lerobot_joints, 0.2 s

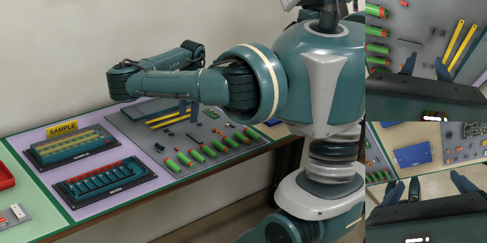R joints -10 112 21 131 -68 83 -134, 312 -314 241, 0 0 -100, 0 -100 0, 110. L joints 75 29 -89 104 -104 87 165, 415 78 58, -1 0 -100, 100 -1 -1, 44. Torso joints 390. Base. Camera -739 1025 934, 67 -54 -52, -60 -80 5
{"right_j1.pos": -10.0, "right_j2.pos": 111.7, "right_j3.pos": 20.6, "right_j4.pos": 131.2, "right_j5.pos": -67.6, "right_j6.pos": 83.0, "right_j7.pos": -134.3, "right_grip.pos": 100, "left_j1.pos": 74.7, "left_j2.pos": 29.0, "left_j3.pos": -89.1, "left_j4.pos": 103.8, "left_j5.pos": -104.3, "left_j6.pos": 87.1, "left_j7.pos": 164.6, "left_grip.pos": 40, "t1.pos": 390.4, "forward.pos": 0.0, "left.pos": 0.0, "turn_left.pos": 0.0}

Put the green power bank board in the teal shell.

{"right_j1.pos": -10.0, "right_j2.pos": 111.7, "right_j3.pos": 20.5, "right_j4.pos": 131.2, "right_j5.pos": -67.6, "right_j6.pos": 83.0, "right_j7.pos": -134.4, "right_grip.pos": 100, "left_j1.pos": 74.6, "left_j2.pos": 16.8, "left_j3.pos": -88.7, "left_j4.pos": 92.2, "left_j5.pos": -104.8, "left_j6.pos": 87.2, "left_j7.pos": 164.9, "left_grip.pos": 40, "t1.pos": 390.4, "forward.pos": 0.2, "left.pos": 0.1, "turn_left.pos": 0.0}
